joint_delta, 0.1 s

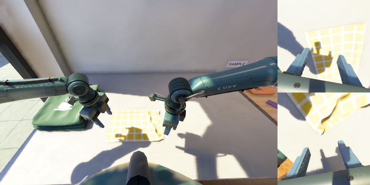R joints 107 36 -118 123 -91 68 14, 367 -127 922, 4 -2 -100, 94 -34 5, 59. L joints 91 52 -101 119 88 -69 -44, 400 152 924, 4 -20 -98, 94 -34 11, 59. Torso joints 401. Base. Head 0 41. Camera 113 0 1337, 75 0 -66, 0 -100 0

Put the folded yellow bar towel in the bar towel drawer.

R487471513476513500587500 L497450506429537474393500 B500500500 E500500
